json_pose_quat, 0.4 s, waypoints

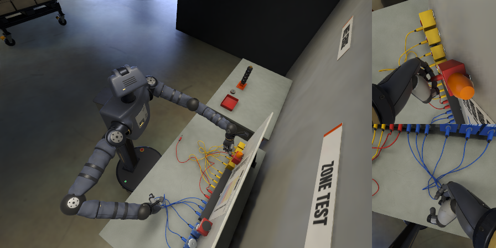R 356 -370 141, -38 66 -64, 69 -27 -68, 13, tips 17 27 106, 17 67 108, 6 43 74, -10 40 66, -21 39 60. L 752 42 212, 21 -79 -57, -14 -60 79, 3, tips 17 -34 106, 18 -58 108, 7 -45 63, -10 -43 56, -22 -42 51. Base. Camera 490 -572 1311, -9 57 -82, 95 30 11
{"right": {"position": [0.356, -0.370, 0.141], "rotation": [0.422, -0.796, -0.434, 0.008], "gripper": 0.013, "thumb": [0.017, 0.027, 0.106], "index": [0.017, 0.067, 0.108], "middle": [0.006, 0.043, 0.074], "ring": [-0.010, 0.040, 0.066], "little": [-0.021, 0.039, 0.060]}, "left": {"position": [0.752, 0.042, 0.212], "rotation": [0.446, 0.886, -0.017, 0.127], "gripper": 0.003, "thumb": [0.017, -0.034, 0.106], "index": [0.018, -0.058, 0.108], "middle": [0.007, -0.045, 0.063], "ring": [-0.010, -0.043, 0.056], "little": [-0.022, -0.042, 0.051]}, "base": [0.000, 0.000, 0.000]}

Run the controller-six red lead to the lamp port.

{"right": {"position": [0.354, -0.307, 0.134], "rotation": [0.387, -0.795, -0.468, -0.010], "gripper": 0.014}, "left": {"position": [0.751, 0.043, 0.212], "gripper": 0.008, "thumb": [0.017, -0.029, 0.107], "index": [0.018, -0.061, 0.108], "ring": [-0.011, -0.043, 0.056], "little": [-0.021, -0.041, 0.051]}}
